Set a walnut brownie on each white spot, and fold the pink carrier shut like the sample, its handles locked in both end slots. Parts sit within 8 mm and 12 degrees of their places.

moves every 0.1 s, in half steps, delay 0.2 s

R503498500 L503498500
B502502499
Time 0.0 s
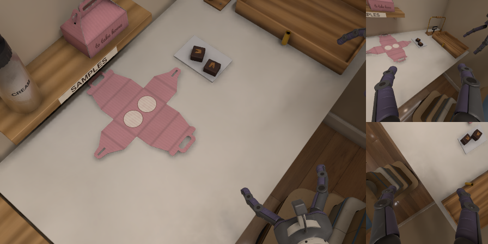C564 R602680377473596498474495596126t500426646i500574647e672618399 L547670303494548588593472522126t500575646i500426647e536664199

B509507496
B518513492
B526519487
B533525484
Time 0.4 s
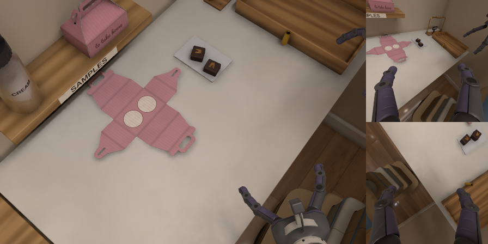C564 R600679378473596498475495597126t500426646i500574647e671618399 L545670303494548588594472521126t500575646i500426647e534664199

B539529482
B542531480
B544533479
L503496497 B544533479
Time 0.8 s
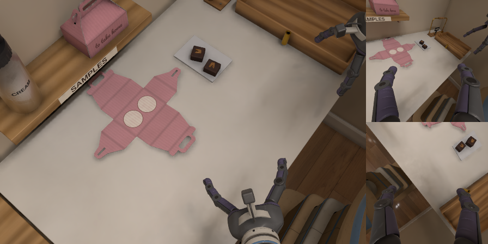C564 R585680379473596499480495598126t500426646i500574647e659618397 L526670307499548588594471517126t500575646i500426647e513664203

B542531480
B538528482
B532524485
B526519488
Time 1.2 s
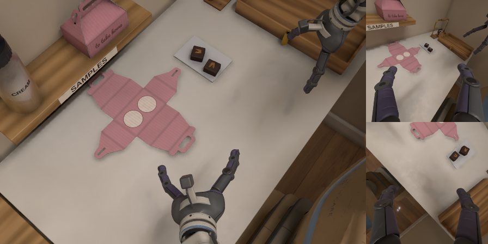C564 R567680381473596501486495599126t500426646i500574647e642618394 L504670313505548588595471511126t500575646i500426647e484664210

B517513492
B509507496
hold
hold
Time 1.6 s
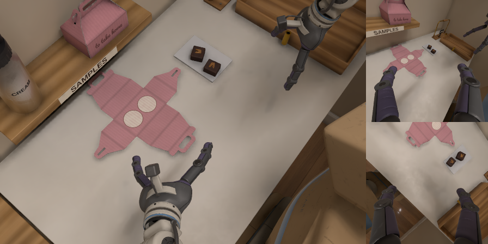C564 R558680382473596502489495599126t500426646i500574647e633618393 L493670317507548588596471507126t500575646i500426647e467664216

hold
hold
hold
hold
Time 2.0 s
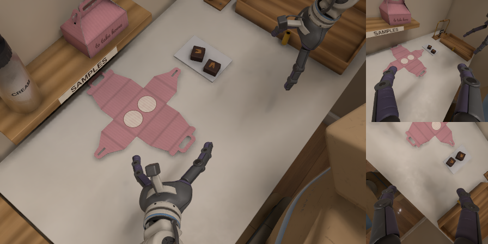C564 R559680382473596502489495599126t500426646i500574647e632618393 L493670317507548588596472508126t500575646i500426647e467664216

hold
R495508509494516505500t500508500i500492500 L506486513498502494500t500492500i500509500
R484518521488534510500t500512500i500488500 L509474532495506488500t500488500i500512500
R476530533479554515500t500511500i500489500 L512466558493508482500t500489500i500511500e489472571
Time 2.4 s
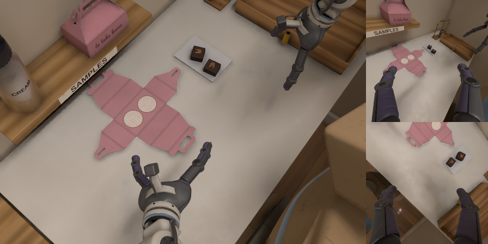C564 R558680383472596502491495599126t500426646i500573647e632618393 L493670317508548587595471507126t500574646i500426647e467664216

R469538541471568519500t500509499i500490499 L513462575489508478500t500491500i500505500e490464584
R468542545467574520500t500507500i500489500 L515470584485506476500t500495500i500504500e496460592
R468540545466576518500i500489500 L515486587485504479500t500502501i500504501e505460587
R468540543462576517500t500506500i500488500 L511508585483502483500t500494502i500520501e511470588
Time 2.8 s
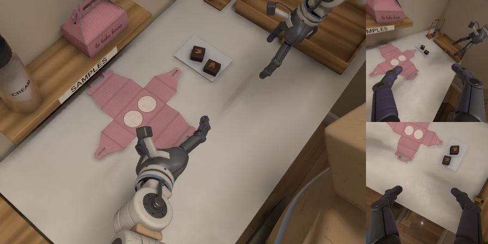C564 R552687390462593499532514594103t500440646i500559647e632625400 L495663330521552583590457504106t500560646i500438647e464659230

R468540540460576515500t500506500i500489500 L507526583483500486500t500499499i500502499e514484588
R467540538460574515500t500507500i500490500 L503542576482496491500t500493500i500509500
R465536540459574513500t500508500i500495500 L500554568483494496500t500502499i500492499
R467536538459574511500t500508500i500497500 L498562559484494500500t500502499
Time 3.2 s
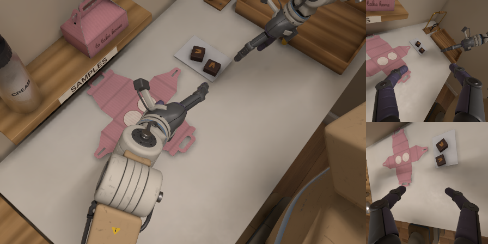C564 R544697400452587498573542554082t500447646i500546647e632635407 L498667349529560575584447510092t500557647i500449647e466652249

R468536537458574509500t500508500 L494570552484494503500
R467534535458572509500t500503500i500488499e479528512 L489574543485494507500
R467534535457572508500t500500499i500499500 L487576537486494509500
R469534534457574505500t500505499i500493499 L483578533488492510500
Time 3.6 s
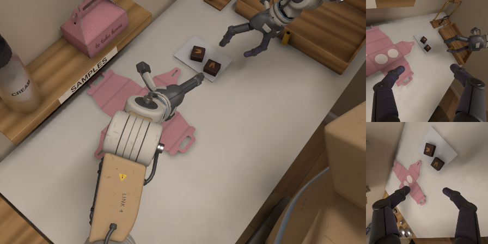C564 R536705409445583500583555494069t500457646i500542647e630644411 L496682362526569567584449520099t500559646i500443647e470652264

R469536534457574505500t500502500i500505500 L478578529487492513500
R467534533459574503500 L475578526490494516500
R469532534459574503500 L472578523491494518500
R467532533460576502500 L467576520493494519500
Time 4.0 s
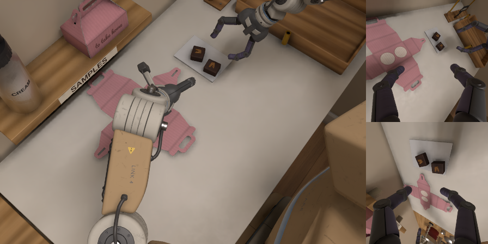C564 R529713417443582504561546435061t500459646i500537646e625649413 L492699369517578561587459528100t500559646i500443647e474655273

R467532533462574501500 L466572518492494522500
R467530533462574501500e441518492 L462572517494494524500
R472530532463572500500e441518489 L457570518495494525500
R477524525470560499500e446516488 L453568519498496528500
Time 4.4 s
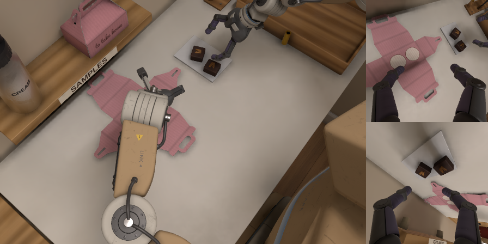C564 R522721425446584510514520403066t500459646i500541646e615655413 L484717374503583556590474534100t500559646i500442647e477660281

R480520517480544498500 L452562517499496530500
R485534507490524501500 L459550513499496527500
R488546502 L469532510501498520500
R496532501 L484514506502500512500
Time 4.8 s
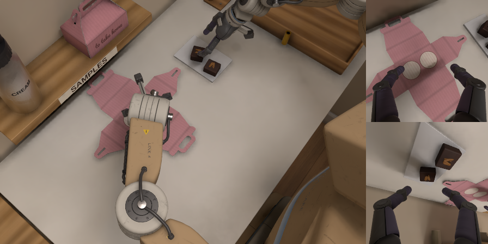C564 R516728431452587513474500403066t500459646i500541646e604658411 L473732379484583553593494537100t500559646i500442647e481665287

hold
hold
hold
hold
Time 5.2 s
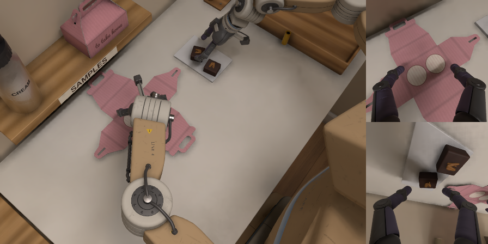C564 R515734431452587513473500404066t500459646i500541646e602662411 L470735380478582553593500537100t500559646i500442647e483668289

hold
R500496494
R500494494 L502496493
hold
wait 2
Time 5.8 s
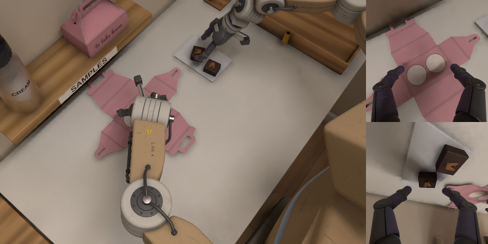C564 R515733431451586513473500404066t500459646i500541646e602662411 L470735380478582553593500538100t500559646i500442647e483668289

R496514498t500511500i500489500 L500522497
R493530498t500512500i500488500 L500544497
R493532498t500512500i500488500 L500542497
R496522498t500507500i500492500 L500526497
R499510498t500504499i500495499 L500514494500500500500
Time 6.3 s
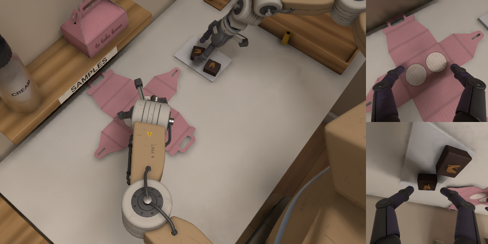C564 R514737431452587513473500404051t500466646i500534647e601664411 L470740380478582553593500538100t500559646i500442647e483671289

Rt500503499i500495499 L500508494
Rt500504499i500494499
L503502495
L510502487
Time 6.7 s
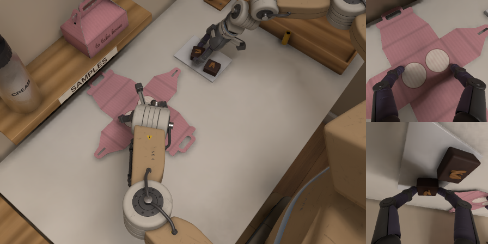C564 R514740431451586513473500404041t500472646i500529646e600666411 L470744380478582553593500537100t500559646i500442647e483673289

L519502479
R502498496 L534502469499502498500
L546502459i500501500
L554502452500502497500
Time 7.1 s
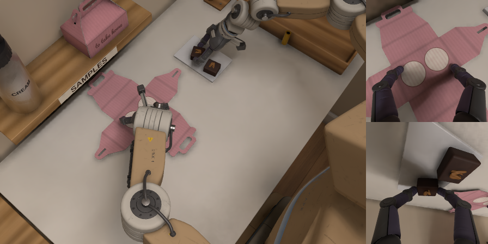C564 R514740431451586513473500404039t500472646i500528646e600666411 L471744378478582553593501538101t500559646i500441647e482673288

L558502448500504497500i500502500
L562502446499504498500
L560502447499504498500
L557502452t500500501i500503501
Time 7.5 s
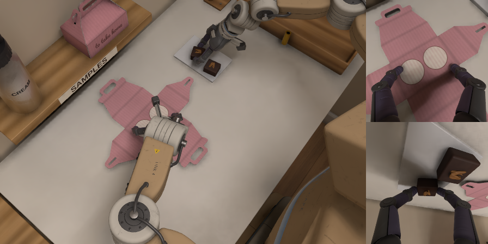C564 R514740431451586513473500404038t500473646i500527646e600666411 L482744369479581554594500535102t500559646i500440646e477673282

L551502458
L540502464497502500500i500504501
L529502473
L516502484
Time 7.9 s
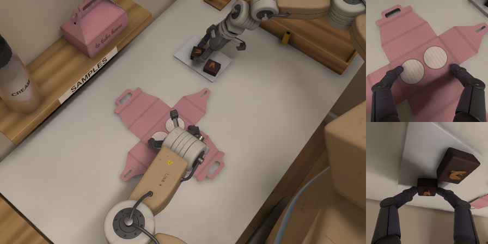C564 R514740431451586513473500404038t500473646i500527646e600666411 L494744360480581555594500534102t500559646i500441646e476673280

L506502492499502498500t500499500
hold
hold
R500468497 L502498496t500506499i500496500
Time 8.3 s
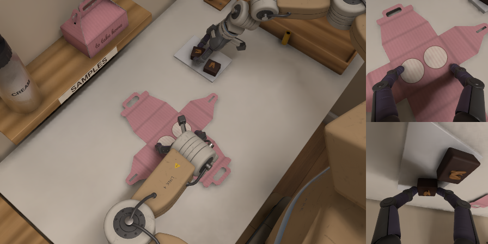C564 R514740431451586513473500404037t500473646i500527646e600666411 L498744357481581555594500533100t500559647i500442647e476673280

R499438493 L503494495t500514500i500484501
R497430474500504500500 L504484492499500498500t500515500i500482500
R490440448500510500500 L504470486t500508500i500486499
R483464418502516499500 L504448473t500504499i500497499
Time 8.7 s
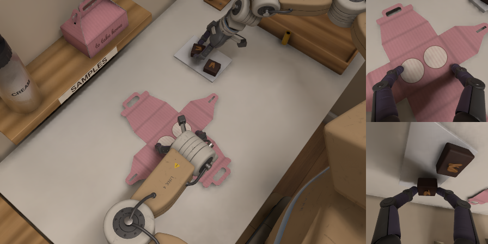C564 R514735431451586513473500404037t500473646i500527646e600663411 L498744356481582554595500533110t500564646i500437647e476673280

R478486393500522497500e453482475 L502436459502498499500t500501500i500502500e493436482
R478494383499524498500e439486465 L489440444504482489500e486422462
R476496382500524500500e431490456 L478452430506464476500e475442440
R475498380500522500500e423484442 L467464420509452467500
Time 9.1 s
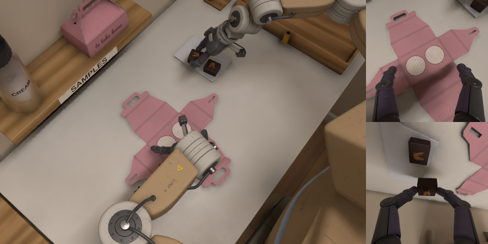C564 R510727415454587519462500407037t500473646i500527646e595658407 L498734351481582555594499533126t500574646i500426647e475664277

R476498384500522500500e421472428 L457474418509446464500e467482410
R476498382500524500500e421464409 L450476422509444461500e470482402
R480500386499524498500e425462396 L452478436510446463500e478492406
R482508395497522500500e436470392 L454482458510444463500
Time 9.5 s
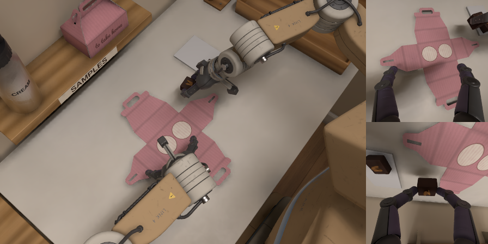C564 R505727390457586527447500415037t500473646i500527646e580653395 L491727335481582554576477561126t500574646i500427647e468655262

R485522413498518501500e447500409 L456488482509444461500
R493540451500510500500e466526450 L457490502509446464500
R499552483e479538481 L459490513509444464500
R502546499498500501500e488530495 L458490522510444463500
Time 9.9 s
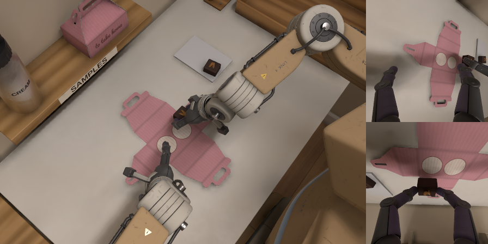C564 R501729367462586533434500425037t500473646i500527646e566648373 L481723325483583553535455582126t500574646i500427647e465655245

R503534500e493526501 L455492527512444464500
R503524497e494520500 L453492529512444464500e495526507
R504516499 L455494530512444464500e496524511
R504508499 L456494529512446464500
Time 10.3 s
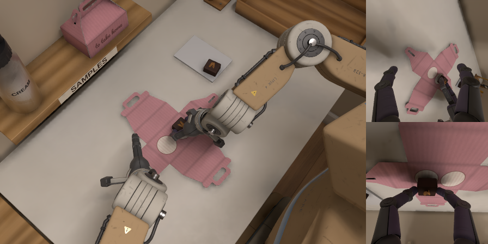C564 R500739365463587534433500426037t500473646i500527646e563654371 L470722330484584553485445582126t500574646i500427647e464657243

L455492530510446465500
L455492530510444465500
L459492529511448467500
L476496518509468479500
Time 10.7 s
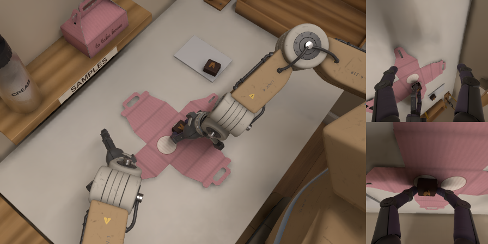C564 R500742365463587533433500426037t500473646i500527646e562655371 L460721336486584553439450562126t500574646i500427647e464661246

L494496505503488495500
L503496500
hold
hold
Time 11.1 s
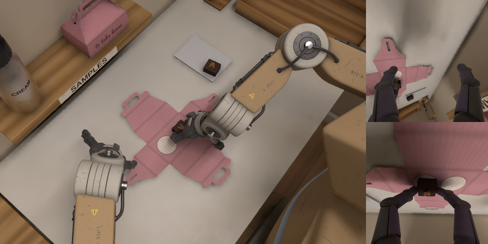C564 R500742365463587533433500426037t500473646i500527646e562655371 L454721340486583554418460541126t500574646i500427647e464662249

L503496500500500500500
Rt500502500i500498500
Rt500501500i500499500
Rt500498500i500502500
Rt500495500i500504500
Rt500488500i500511500
Rt500487500i500513500
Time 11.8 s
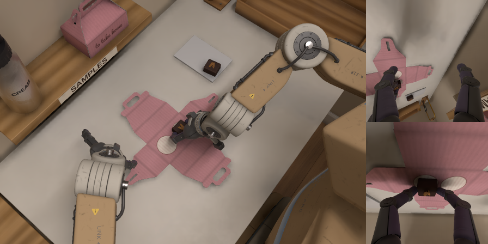C564 R500742365463587533433500426039t500472646i500528647e562655371 L454721340486583554418459541126t500574646i500427647e464662249

hold
hold
Rt500499500i500502500
hold
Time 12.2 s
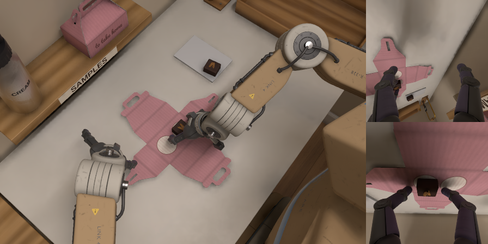C564 R500742365463587533433500426064t500459646i500540647e562655371 L454721340486583554418459541126t500574646i500427647e464662249

R504484499
R509460495
R516440500
R523428512500498500500
R534440544501494502500e543448545
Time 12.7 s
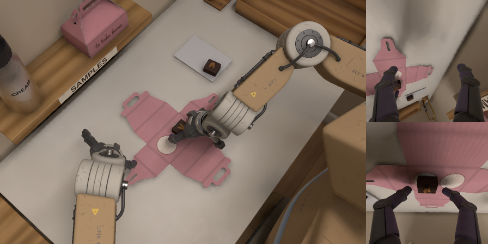C564 R501739365463587533433500426066t500459646i500541647e563653371 L454721340486583554418459541126t500574646i500427647e464662249

R547466584503490503500
R552486608503486503500
R554492617503486503500
R555492618504486505500e598504592
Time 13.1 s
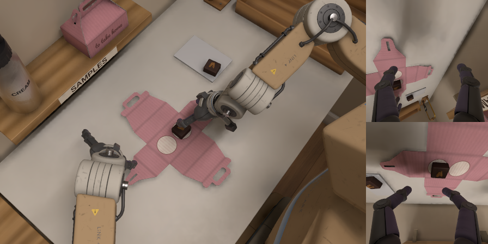C564 R507727374460586533436500423066t500459646i500541647e572643381 L454721340486583554418459541126t500574646i500427647e464662249

R556492617504486505500e604508580
R553496613504486505500e605518569
R551504611504486505500e601530559
R541520586503488503500e573534540
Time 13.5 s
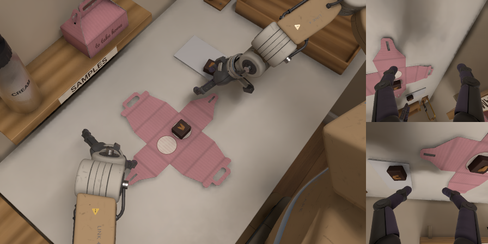C564 R518726400454584530445500416066t500459646i500541647e593644402 L454721340486583554418459541126t500574646i500427647e464662249

R523544543
R506544510
R502520499
hold
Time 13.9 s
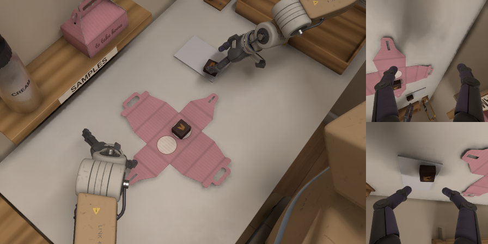C564 R526731417450582527452500412066t500459646i500541647e609650411 L454720340485583554419459541126t500574646i500427647e464662249

hold
hold
R496514498t500512500i500488500
R492530499
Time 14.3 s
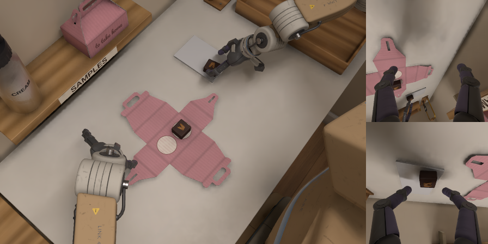C564 R526734418450582527452500412066t500459646i500541647e609652411 L454721340486583554419459541126t500574646i500427647e464662249

R493532501t500512500i500488500
R497522500t500504500i500496500
R500510500t500504499i500495499
Rt500504500i500495500
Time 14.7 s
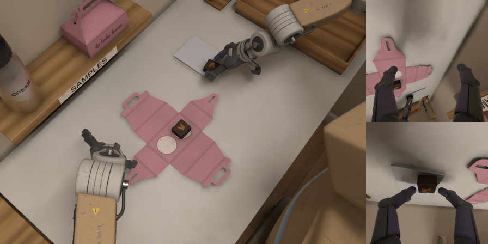C564 R524739418450582527452500412044t500470646i500530647e607656412 L454721340486583554418459541126t500574646i500427647e464662249

Rt500505500
Rt500500501i500499500
Rt500502499i500496498
hold
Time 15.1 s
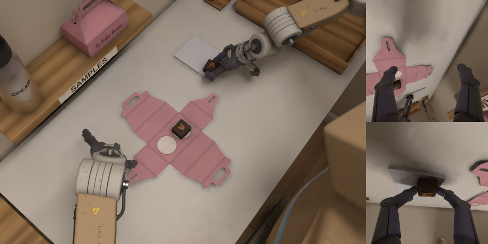C564 R524741418450582527452500412037t500473646i500527647e606657412 L454721340486583554419459541126t500574646i500427647e464662249

Rt500504499i500494499
Rt500504499
R503492497
R503466497
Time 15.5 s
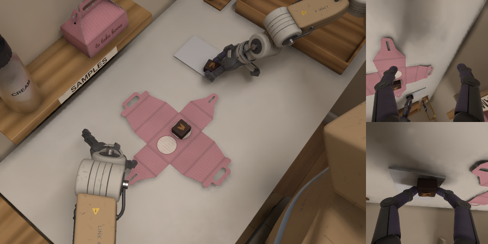C564 R524741418450582527452500412036t500473646i500526646e607657412 L454721340486583554418459541126t500574646i500427647e464662249

R499438496500498500500
R488432476500486500500e501458489
R474442451500470500500
R460466424500454500500
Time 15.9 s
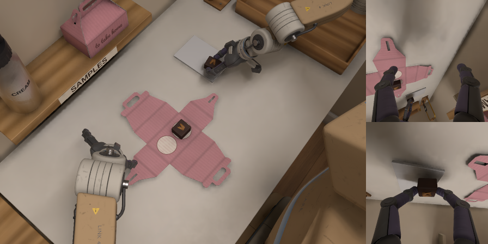C564 R524735418450582527453500412035t500474646i500525646e608653411 L454721340486583554419459541126t500574646i500427647e464662249

R450488406500442500500
R445498397500436500500
R443498394500436500500e448508481
R441496395500436500500e437504472
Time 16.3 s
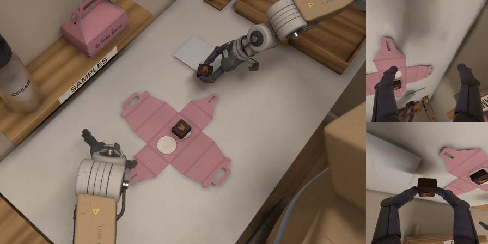C564 R516727402444582510483500402034t500474646i500525646e605649409 L454721340486583554418459541126t500574646i500427647e464662249

R441496395498434501500e432506466
R443496394498434501500
R444498399500436503500
R445504403500438503500
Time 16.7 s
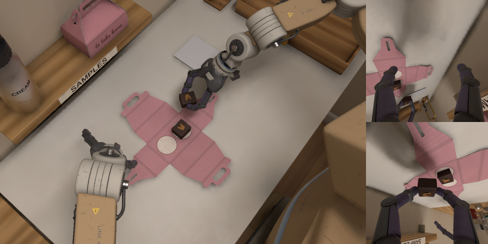C564 R503727379446582482531500405034t500474646i500525646e592650403 L454721340486583554418459541126t500574646i500427647e464662249

R451514413500444500500
R470534442500466500500
R491550476
R502548496
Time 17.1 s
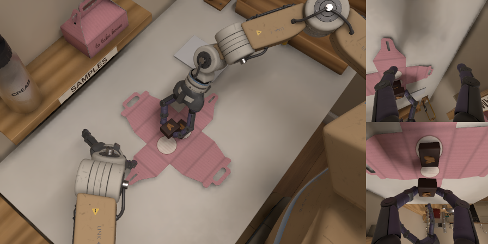C564 R491729357460582460571499429034t500475646i500525646e575654390 L454721340486583554418459541126t500574646i500427647e464662249

R504538502
R504528502
R503520500
R503510500
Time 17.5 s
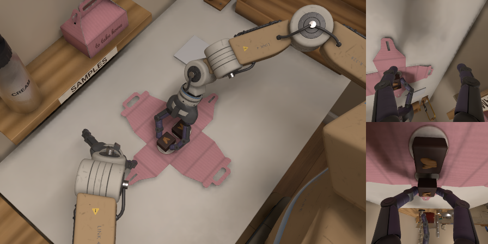C564 R489740354462582458574500433034t500475646i500525646e571661387 L454721340486583554419459541126t500574646i500427647e464662249

hold
hold
hold
hold
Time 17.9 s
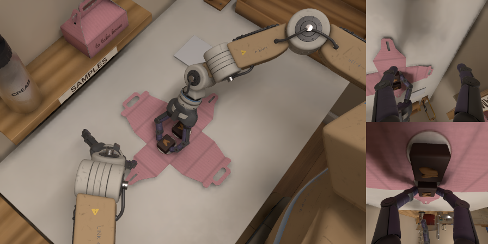C564 R489743354462582458574500432034t500475645i500525646e570663387 L454721340486583554418459541126t500574646i500427647e464662249

hold
R505498503
hold
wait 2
Rt500502500i500498500 L508500519494522518500
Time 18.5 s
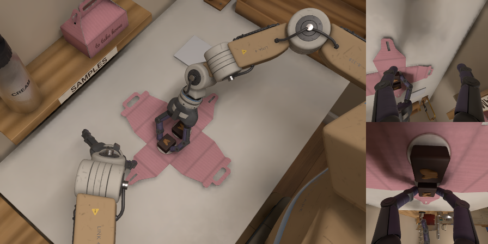C564 R489743354462582458574500432033t500475645i500525646e571663388 L454721340486583554418459541126t500574646i500427647e464662249

R504494502t500499500i500499500 L514502538488544536500
R507484505t500498500i500502500 L517504548488552542500
R509470505t500496500i500504500 L516504547488552542500
R515456511498500501500t500493500i500508500 L516504547488554544500
